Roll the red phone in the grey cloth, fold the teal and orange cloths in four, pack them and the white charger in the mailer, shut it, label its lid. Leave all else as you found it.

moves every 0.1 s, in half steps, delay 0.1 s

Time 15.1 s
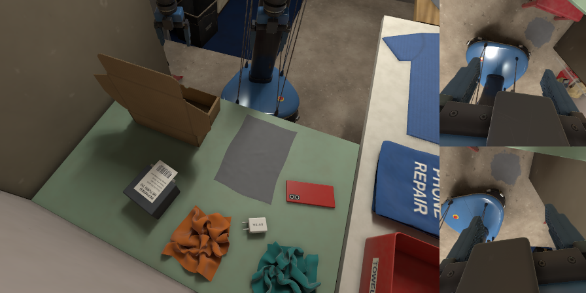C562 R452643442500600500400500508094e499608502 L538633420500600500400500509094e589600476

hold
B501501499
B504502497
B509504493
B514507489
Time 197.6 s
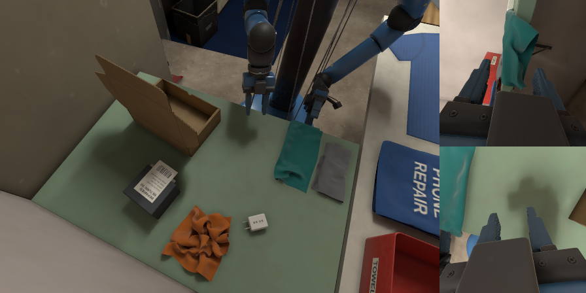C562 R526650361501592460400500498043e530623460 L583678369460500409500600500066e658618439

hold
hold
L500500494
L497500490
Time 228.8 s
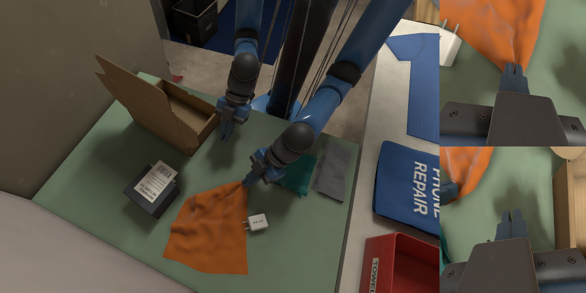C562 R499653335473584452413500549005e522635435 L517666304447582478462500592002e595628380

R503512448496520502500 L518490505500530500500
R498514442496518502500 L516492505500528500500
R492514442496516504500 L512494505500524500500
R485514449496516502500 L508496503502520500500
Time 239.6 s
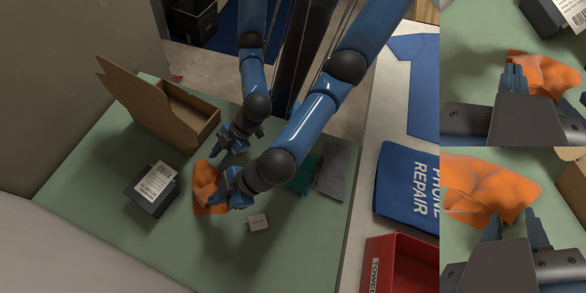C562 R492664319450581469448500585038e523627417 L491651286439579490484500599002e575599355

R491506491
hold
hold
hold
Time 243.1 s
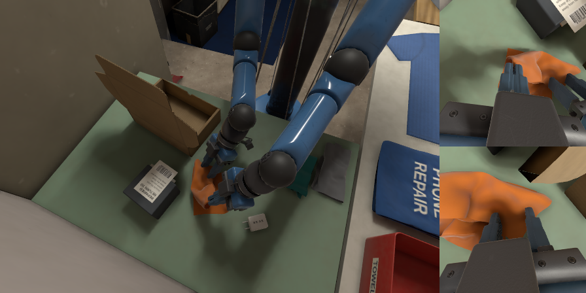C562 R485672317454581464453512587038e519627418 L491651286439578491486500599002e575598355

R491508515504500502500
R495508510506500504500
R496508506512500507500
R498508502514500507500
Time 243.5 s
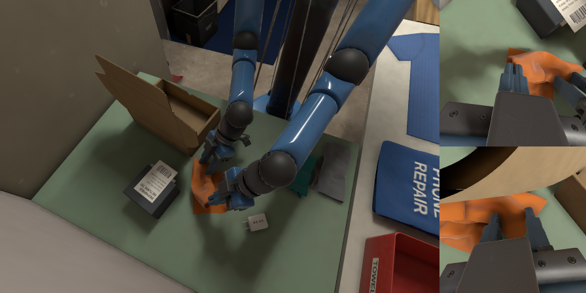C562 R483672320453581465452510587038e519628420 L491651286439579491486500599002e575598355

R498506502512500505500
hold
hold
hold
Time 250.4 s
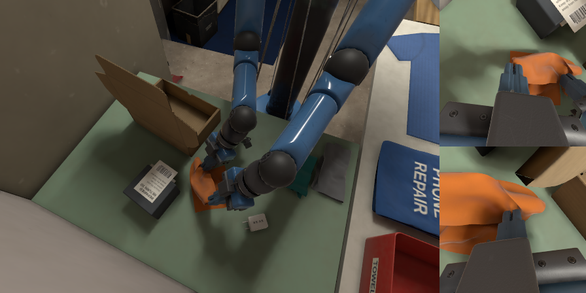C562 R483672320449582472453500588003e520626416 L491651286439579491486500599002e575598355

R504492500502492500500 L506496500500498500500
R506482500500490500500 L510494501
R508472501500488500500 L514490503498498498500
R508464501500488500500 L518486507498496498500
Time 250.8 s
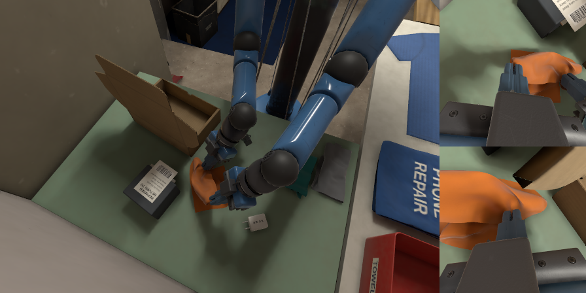C562 R484669320452582469446500584002e520627418 L493649286439579490484500599002e576602356

R508462503500486500500 L523486509500496500500
R508462505500482500500 L527484510500492500500
R506458508500478500500 L529480510500488500500
R507452510500476500500 L533476514502486500500
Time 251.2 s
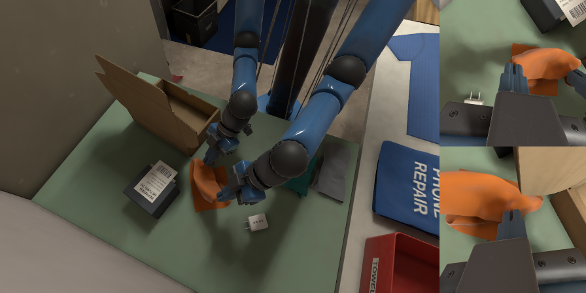C562 R486662321455582464437500578002e520628420 L498646288440579487479501598002e579607359

R507448514500474500500 L541472517502484498500
R507448518500474500500 L546472523500484498500
R509446519500474500500 L548472527500482498500
R509452521502474500500 L546474529500482500500
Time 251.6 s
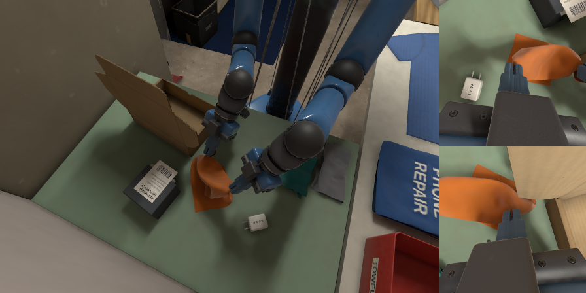C562 R488649325465582455422500562002e519631425 L508640293443580478465501594002e586617367

R509458521502474500500 L542478531502484500500
R509466521500476500500 L536484536502484498500
R509472521500478500500 L533488540502482498500
R510478523500478500500 L529492542502482498500
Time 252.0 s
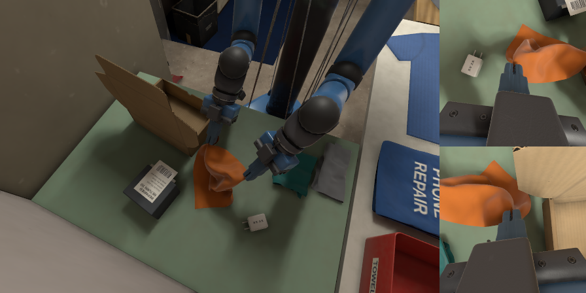C562 R490642329472582450412500548002e518632427 L516636300446580473455500589002e590623373

R510478525500478500500 L529492546500484498500
R510480525500478500500 L529492548500484498500
R512482527500478500500 L529494550502484498500
R512484529500478500500 L530496554502484498500
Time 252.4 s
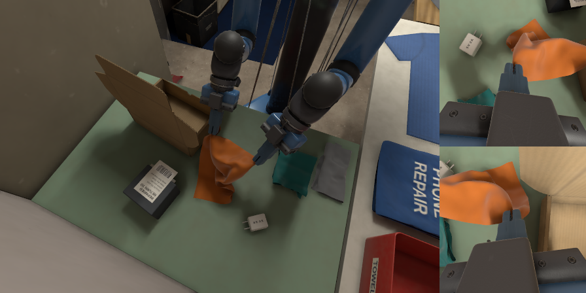C562 R492637335482582446405500531002e517634432 L523634311452581466443501582002e594629383

R510486529500478500500 L532496556502484498500
R510490531500480500500 L532496558502484498500
R512492531500480500500 L530498558502486498500
R510496525500484500500 L523500549502488500500
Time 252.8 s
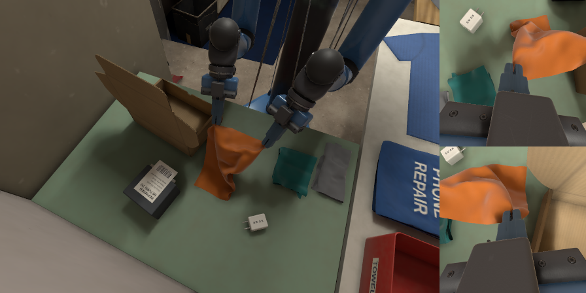C562 R494634341490582444401500517002e516635435 L529633322457582462434501575002e598633390

R507498518500488498500 L516500533500492500500
L507500516500496498500
R500500502502498500500
hold
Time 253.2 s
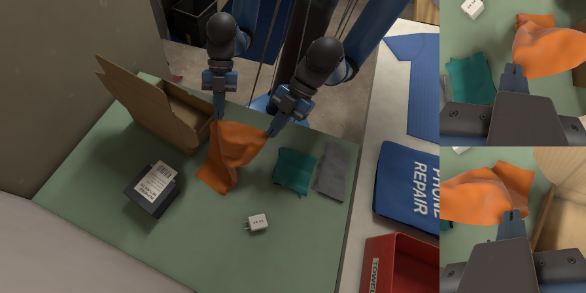C562 R495634345495582443400500509002e516636438 L532633329459582460430501572002e601635396

hold
hold
R500494500 L502496500
R500484500e500486502 L502486500e502486502
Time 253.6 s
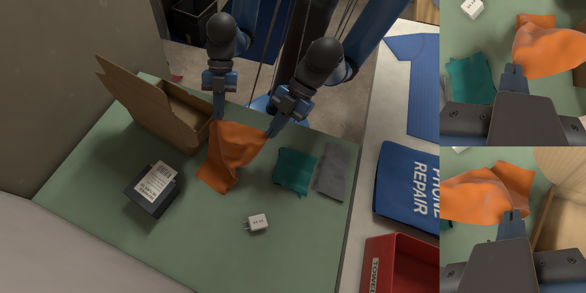C562 R495634345495582444400500509002e516635438 L532633328459582460431501572002e601635396

R500470500e500470504 L500470500e502470502
R500458500e500460502 L500458502e500460500
R500450502e500458496 L500450502e496458496
R500450502e500458496 L500450500e496458496
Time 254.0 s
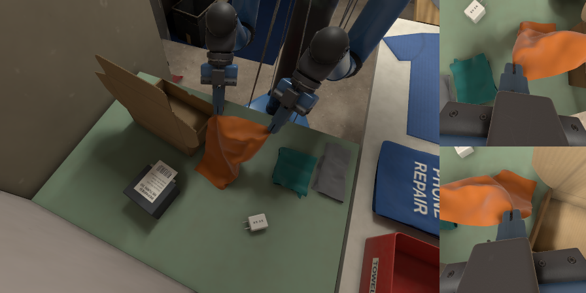C562 R495626344495582443400500509002e516630437 L532626329459582460431501572002e601629396

R500456500e500460500 L500456500e498458498
R500458498e500460500 L500458500e500460500
R500458500e500460500 L500458500e500460500
R500460500e500460502 L500460500e500460502
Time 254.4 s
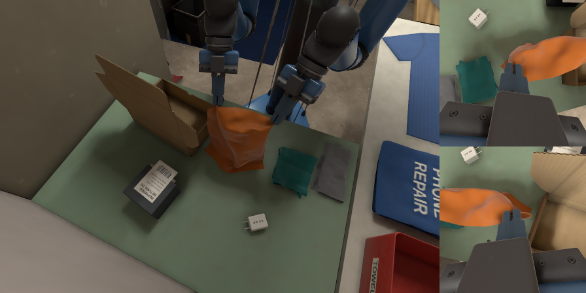C562 R495615344495582443400500509002e516618436 L532614328459582460431501572002e600618395

R500458500e500460502 L500460502e502460502
R500458500e500460502 L500460502e502460502
R500460502e500460502 L500460500e502460502
R500462500e502460504 L500460500e502460500
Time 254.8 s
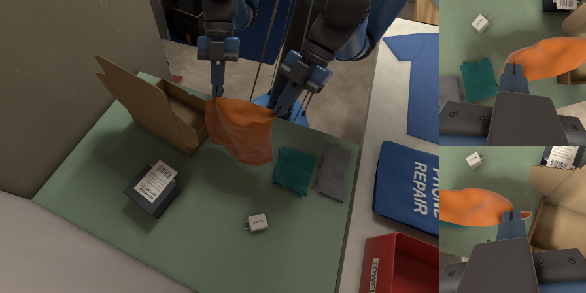C562 R495606345495582443400500509002e516609437 L532606328459582460431501572002e600609395

R500466500e502460506 L500466500e504460504
R502478500e503470510 L500478500e506470506
hold
L502498500500498502500
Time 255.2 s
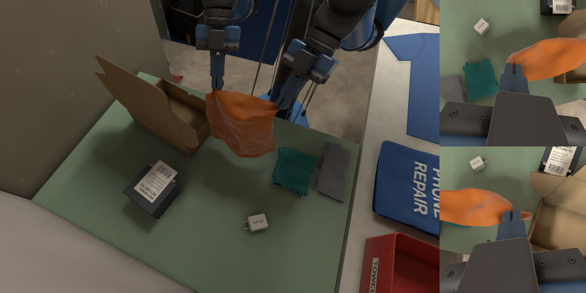C562 R495602345495582443400500509002e516603438 L532601329459582460431501572002e601602396

hold
L500498500500500500500
hold
hold
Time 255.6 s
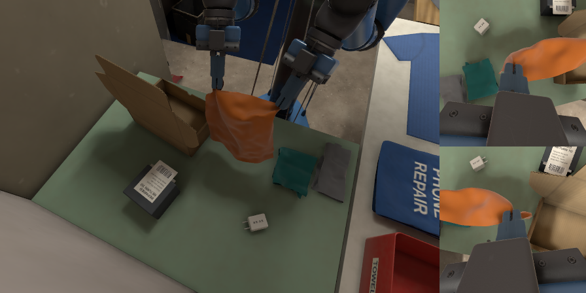C562 R495602344495582444400500509002e516603438 L532601328459582460430500572002e601603396

hold
L500498500
hold
hold
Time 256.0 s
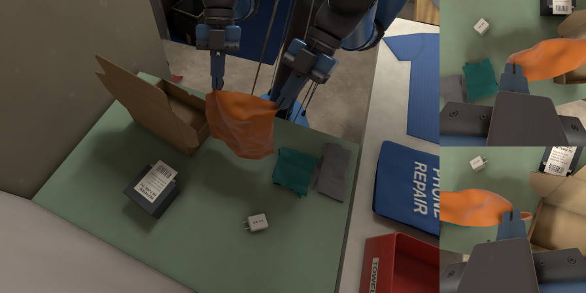C562 R495602345495582443400500509002e516603438 L532601328459582460430500572002e601603396

hold
hold
R500498502
hold
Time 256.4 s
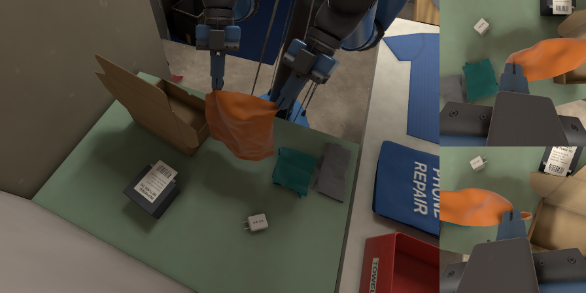C562 R495601345495582443400500509002e516603438 L532601328459582460430500572002e601603396

hold
hold
hold
R502500498 L502498500 B500499500
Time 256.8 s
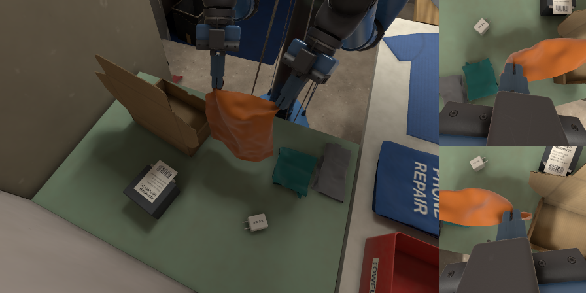C562 R495601345495582443400500509002e516603438 L532601328459582460430500572002e601603396

R504498496 L504498498 B499498500
R506498496 L506500496 B499496500
R508500495 L508500494 B499495500
R508500494 L508498494 B499494500
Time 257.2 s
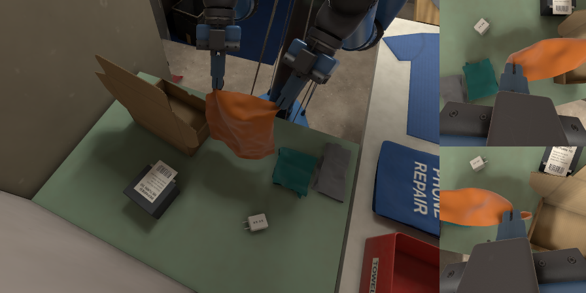C562 R495601344495582444400500510002e515603438 L532601328459582460430500572002e600603397

R509498491 L509498491 B498493500
R513498489 L513500489 B497492500
R515500487 L515500487 B497491500
R515498487 L515498487 B497490500
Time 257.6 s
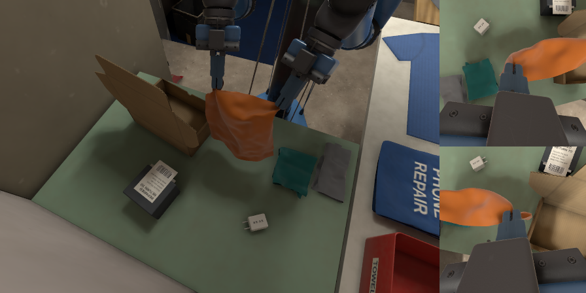C562 R495602344495582444400500510002e514603439 L532601328459582460430500572002e599603398

R515498487 L515498487 B497489500
R517500485 L517500485 B497489500
R519500483 L519500483 B497488501
R521500481 L521500481 B497487501
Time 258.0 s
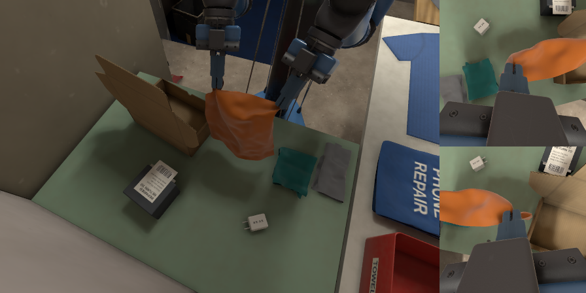C562 R496601344495582444400500509002e510602440 L532601328459582460430500572002e596603401

R521498481 L523498481 B496486500
R523498482 L523498481 B496485500
R523498482 L523498481 B496484500
R523498481 L523498481 B496484500
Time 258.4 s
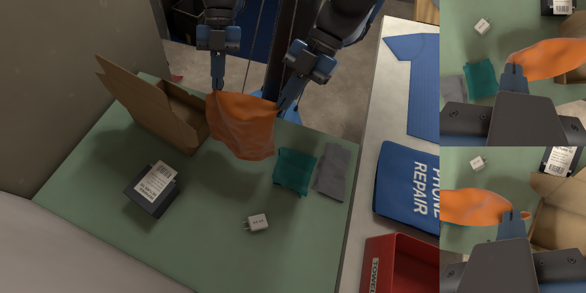C562 R496601344495582444400500509002e507601441 L533601328459582460430500572002e592602403

R523500479 L523500479 B495485500
R525500478 L525500478 B495484500
R527500478 L527500478 B495484500
R527498478498500500500 L525500478 B496484501
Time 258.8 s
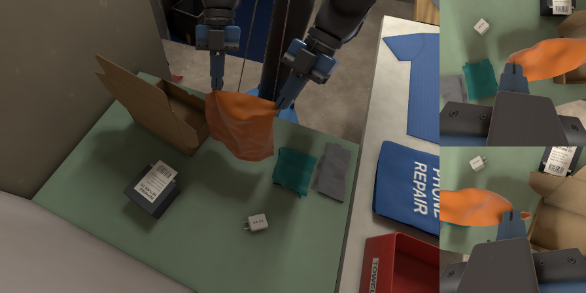C562 R495601344495582444400500509002e504600442 L532601328459582460430500572002e589602406

R525498478 L523498479 B496484500
R523498479 L525498478 B496484500
R523500479 L525500478 B495484500
R525500480 L523500479 B496484500
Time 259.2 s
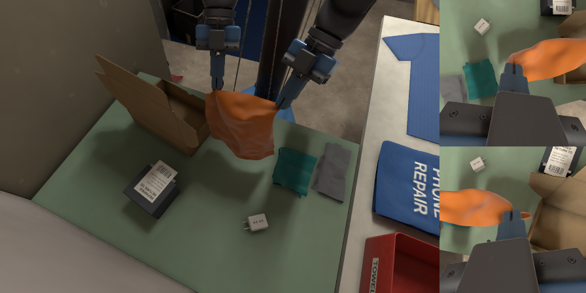C562 R495601344495582443400500510002e499598444 L532601328459582460430500572002e584602409

R525500482 L523498481 B496485500
R523498481 L523498481 B496486501
R523498481 L523500481 B496486501
R521498483 L521500483 B496487500
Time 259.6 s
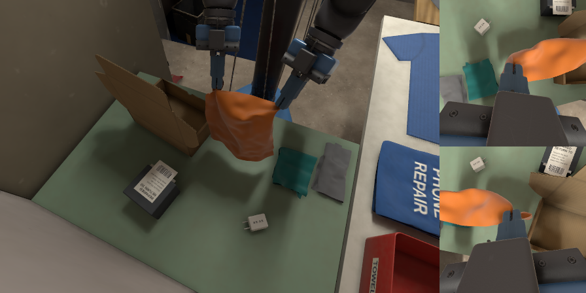C562 R496601344495582443400500509002e496596445 L533601328459582460430500571002e580601411

R517500483 L519500483 B496488500
R517500485 L519498485 B497488500
R517500487 L517498487 B497489500
R515498487 L513500487 B497490500
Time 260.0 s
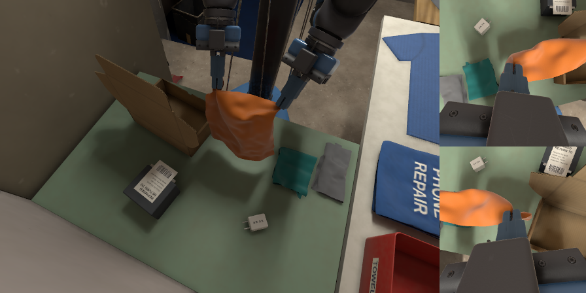C562 R495601344495582443400500509002e495595446 L532601328459582460430500571002e578601412

R515498487 L513500487 B498491500
R513498489 L513500489 B498492500
R511500491 L511500489 B498493500
R510500493 L509500491 B498494500
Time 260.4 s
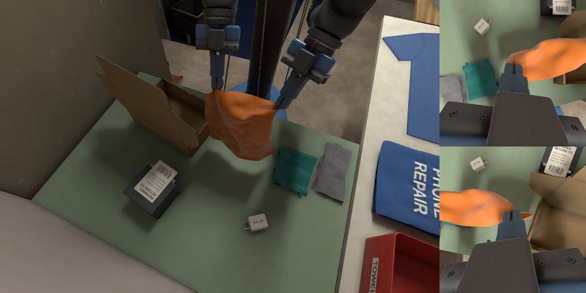C562 R495601344495582443400500509002e492593447 L532601328459582460430500571002e575600414

R508498495 L508498495 B499495500
R504498496 L506498498 B499497500
R502500496 B500498500
R502500498 L502500498
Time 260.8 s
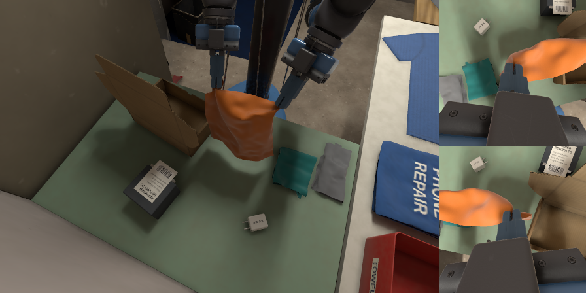C562 R495601345495582443400500509002e492593447 L532601329459582459430501571002e574600414

hold
hold
hold
hold
hold
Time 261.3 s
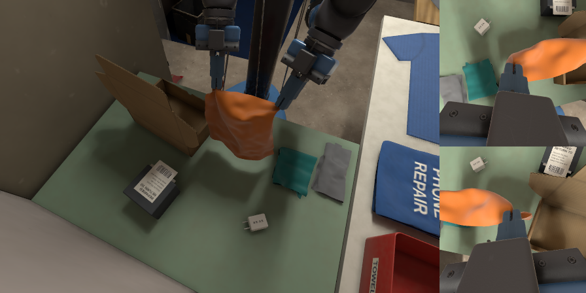C562 R495601344495582443400500509002e492593447 L532601328459582460430500571002e574600414

hold
hold
hold
hold
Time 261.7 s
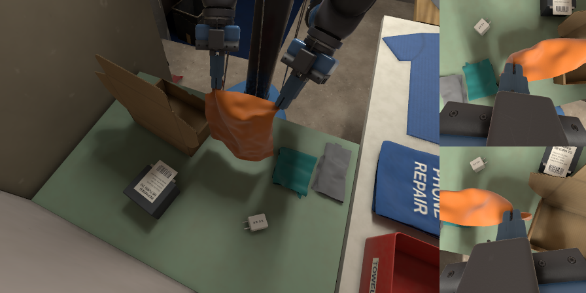C562 R495601344495582443400500509002e492593447 L532601328459582460430500571002e574600414

hold
hold
hold
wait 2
R505500510 L505500512498504500500
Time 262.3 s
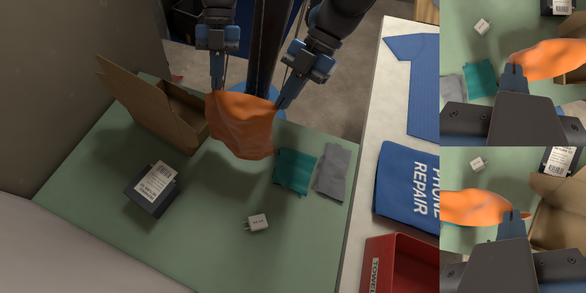C562 R495601344495582443400500509002e492593447 L532601328459582460430500571002e574600414

R511500521500498500500 L510500523496510498500
R516500535500496500500 L516502535496514498500
R521500543500496500500 L521502541494516496500
R521500545500496500500 L521504545494518496500
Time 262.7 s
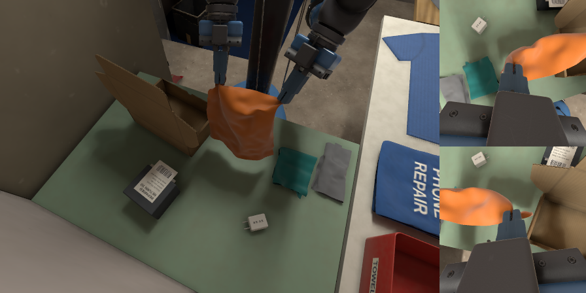C562 R498602351496582443400500507002e492596452 L535601335457581461437504578002e577602420

R521502543500496500500 L519504545494518496500
R521504543500496500500 L519504545494518496500
R521506543500496500500 L519506543494518496500
R519506543500496500500 L519506543494518498500
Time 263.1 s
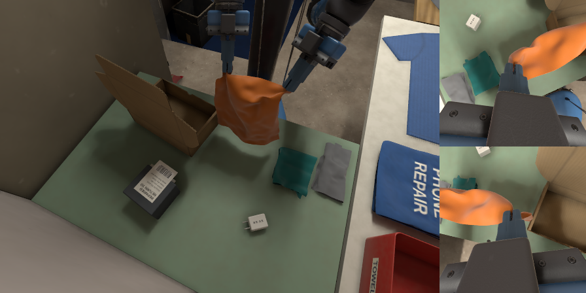C562 R503602360497582442400500504002e493599459 L539602345453580463449510585002e580605428

R519506543500496500500 L521506545494518498500
R521504543500496500500 L519506545494518498500
R521506543502496500500 L519506545496516498500
R519508541502496500500 L519506543496514498500
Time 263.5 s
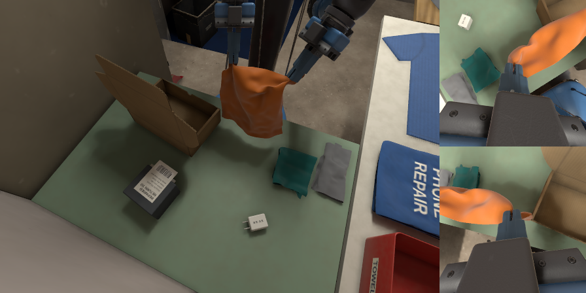C562 R507603369499582442400500502002e493602465 L543603353450579465459514590002e582606435

R517510541500496500500 L519508543496514498500
R519510543500496500500 L519510543496514498500
R519510543500496500500 L521510545494514498500
R519512543500496500500 L521512545494514500500
